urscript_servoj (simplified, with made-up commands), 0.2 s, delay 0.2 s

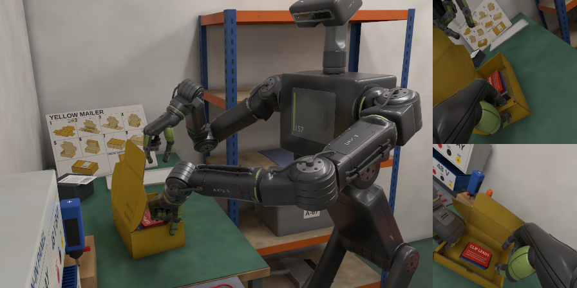R joints 39 43 -18 129 40 -104 44, 466 -250 219, 11 5 -99, 99 -9 11, 17, tips 15 25 125, 15 69 125, 6 43 74, -10 40 66, -22 39 59. L joints 71 9 -84 68 98 -51 -41, 497 -115 60, 0 -9 -100, 0 100 -9, 0, tips 12 -36 123, 17 -53 125, 6 -46 63, -10 -43 56, -22 -41 51. Torso joints 456. Base. Camera 877 761 556, -50 -82 -27, -85 52 -3
right: servoj([0.6805, 0.7581, -0.3125, 2.2442, 0.6922, -1.8118, 0.7665])
right: rq_move(211)
right: set_thumb([0.015, 0.025, 0.125])
right: set_index([0.015, 0.069, 0.125])
right: set_middle([0.006, 0.043, 0.074])
right: set_ring([-0.010, 0.040, 0.066])
right: set_little([-0.022, 0.039, 0.059])
left: servoj([1.2414, 0.1487, -1.4596, 1.1787, 1.7056, -0.8982, -0.7208])
left: rq_move(255)
left: set_thumb([0.012, -0.036, 0.123])
left: set_index([0.017, -0.053, 0.125])
left: set_middle([0.006, -0.046, 0.063])
left: set_ring([-0.010, -0.043, 0.056])
left: set_little([-0.022, -0.041, 0.051])
set_torso([0.456])
set_base([0.000, 0.000, 0.0000])

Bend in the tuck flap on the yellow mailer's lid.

right: servoj([1.0029, 0.7392, -0.4695, 2.1169, 0.8347, -1.7665, 0.8580])
right: set_thumb([0.015, 0.024, 0.125])
right: set_little([-0.021, 0.039, 0.059])
left: servoj([1.2435, 0.1487, -1.4582, 1.1787, 1.7086, -0.9030, -0.7256])
left: set_thumb([0.013, -0.071, 0.105])
left: set_index([0.024, -0.012, 0.095])
left: set_middle([0.006, -0.045, 0.063])
left: set_little([-0.021, -0.041, 0.052])
set_base([0.000, 0.000, -0.0001])
